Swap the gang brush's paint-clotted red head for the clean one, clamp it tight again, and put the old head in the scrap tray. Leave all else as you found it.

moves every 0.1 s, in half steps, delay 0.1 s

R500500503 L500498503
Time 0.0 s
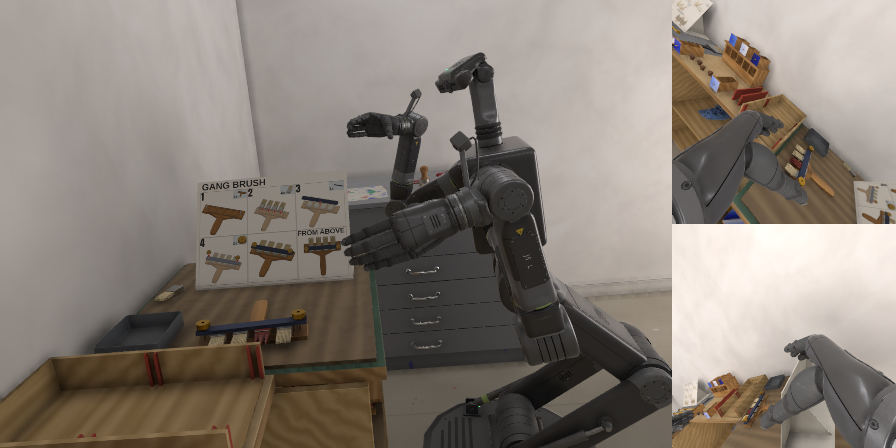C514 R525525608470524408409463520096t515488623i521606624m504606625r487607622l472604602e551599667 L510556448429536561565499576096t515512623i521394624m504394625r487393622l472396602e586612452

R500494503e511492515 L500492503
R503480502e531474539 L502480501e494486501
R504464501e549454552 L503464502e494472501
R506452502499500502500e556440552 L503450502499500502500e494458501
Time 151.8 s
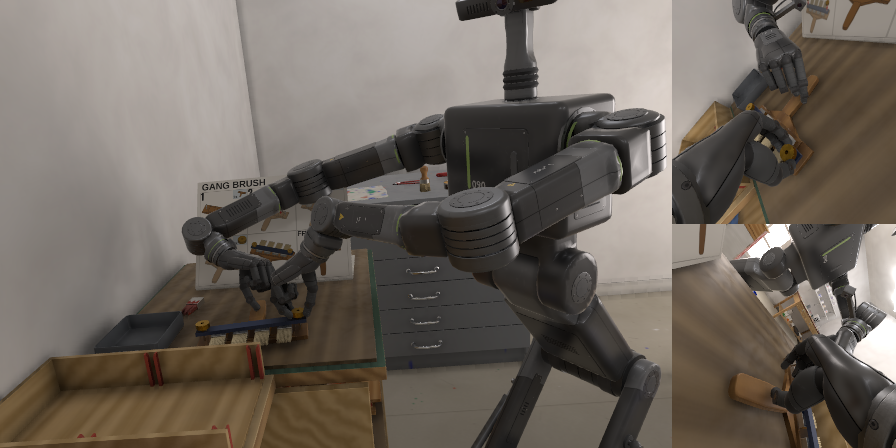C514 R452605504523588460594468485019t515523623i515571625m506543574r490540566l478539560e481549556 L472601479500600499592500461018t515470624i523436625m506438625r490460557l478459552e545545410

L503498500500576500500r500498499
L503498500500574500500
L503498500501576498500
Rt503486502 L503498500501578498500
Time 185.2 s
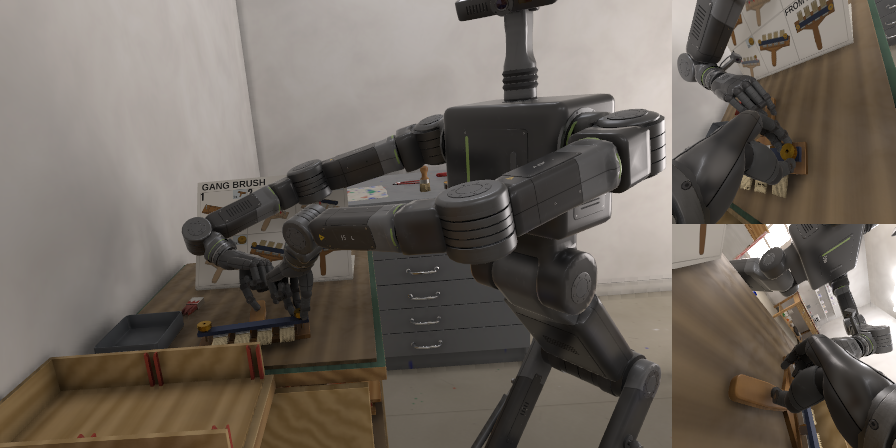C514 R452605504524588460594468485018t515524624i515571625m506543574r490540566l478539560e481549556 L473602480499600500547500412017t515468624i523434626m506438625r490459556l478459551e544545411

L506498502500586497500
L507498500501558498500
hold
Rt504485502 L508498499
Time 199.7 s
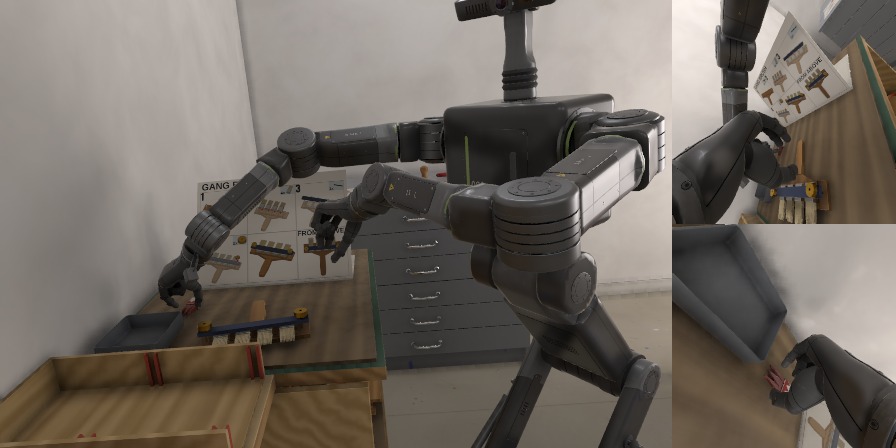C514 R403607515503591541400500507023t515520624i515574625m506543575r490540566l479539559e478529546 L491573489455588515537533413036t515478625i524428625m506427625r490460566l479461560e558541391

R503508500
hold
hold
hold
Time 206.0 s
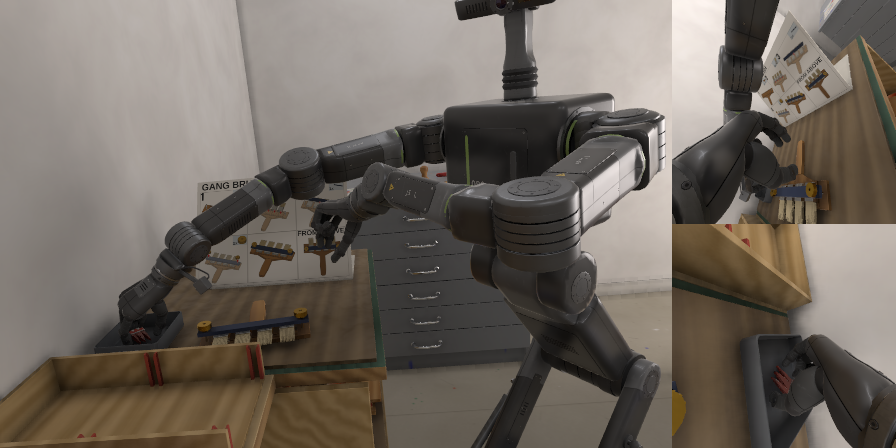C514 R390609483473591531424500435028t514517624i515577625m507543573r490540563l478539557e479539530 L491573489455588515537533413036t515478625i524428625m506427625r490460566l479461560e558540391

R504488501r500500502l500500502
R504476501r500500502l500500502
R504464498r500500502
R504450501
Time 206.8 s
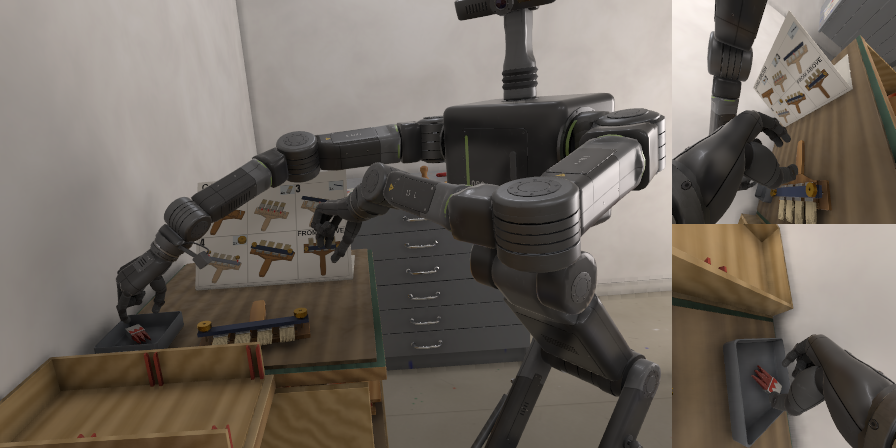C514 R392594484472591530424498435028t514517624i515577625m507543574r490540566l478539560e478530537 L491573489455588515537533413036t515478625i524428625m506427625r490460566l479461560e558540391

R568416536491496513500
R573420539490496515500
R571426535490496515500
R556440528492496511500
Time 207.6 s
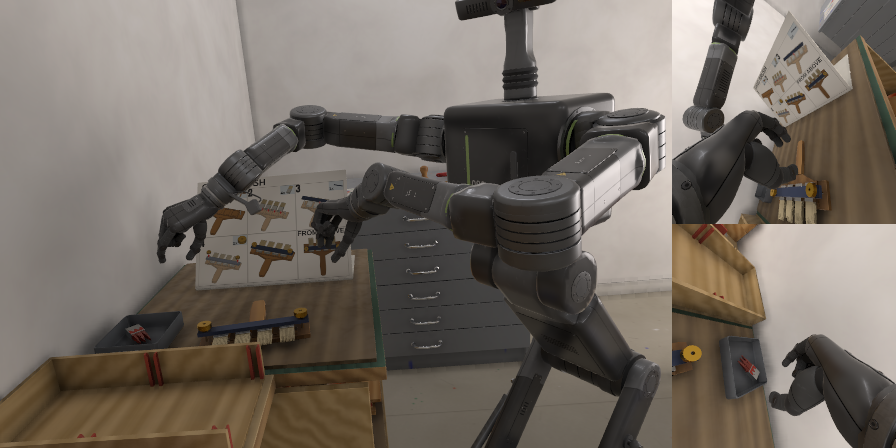C514 R411571495457588519429480432028t514517624i515577625m507543574r490540566l478539560e484515571 L491573489455588515537533413036t515478625i524428625m506427625r490460566l479461560e558540391

hold
hold
hold
hold
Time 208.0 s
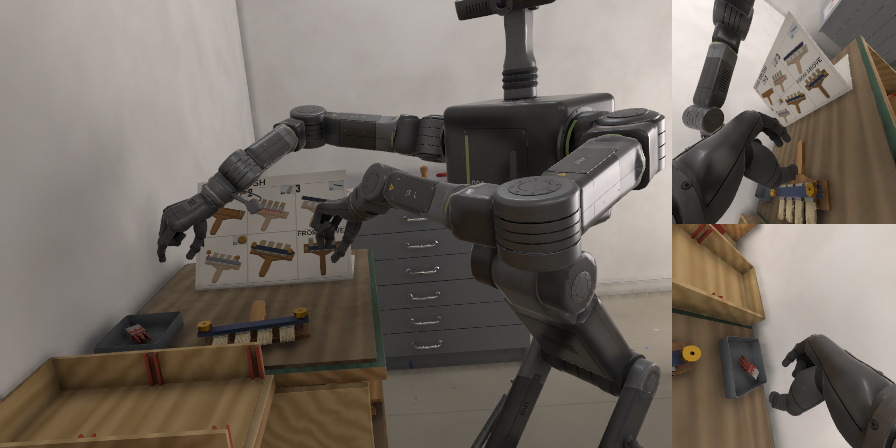C514 R411571495457588519429480433028t514517624i515577625m507543574r490540566l478539560e484515571 L491573489455588515537533413036t515478625i524428625m506427625r490460566l479461560e558540391

hold
hold
hold
hold
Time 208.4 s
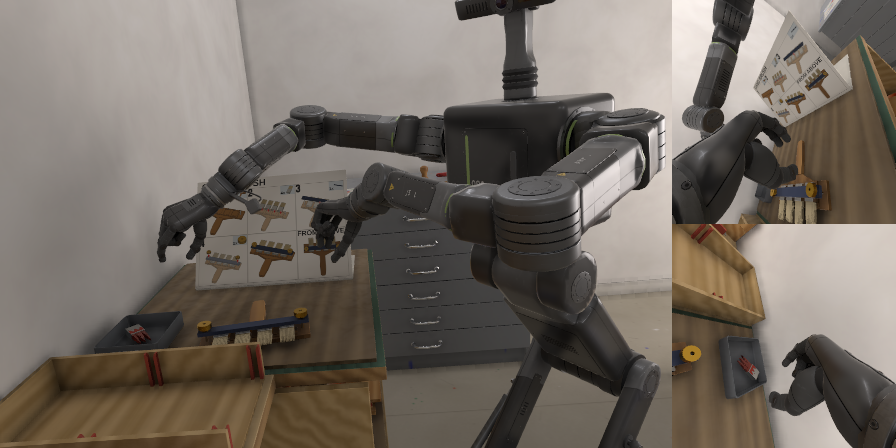C514 R411571495457588519429480433028t514517624i515577625m507543574r490540566l478539560e484515571 L491573489455588515537533413036t515478625i524428625m506427625r490460566l479461560e558540391

done
